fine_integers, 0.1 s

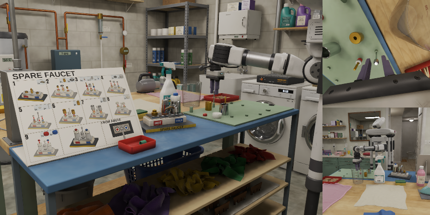R 835 -52 960, 0 0 -100, 99 -15 0, 30. Base. Camera -339 1082 1208, 82 -54 -21, -55 -84 1
83491,-5160,96019,-23783,-20491,-20,3043,0,0,0

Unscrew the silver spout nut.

83490,-5161,97119,-23784,-20487,-28,3043,-7,-4,-1
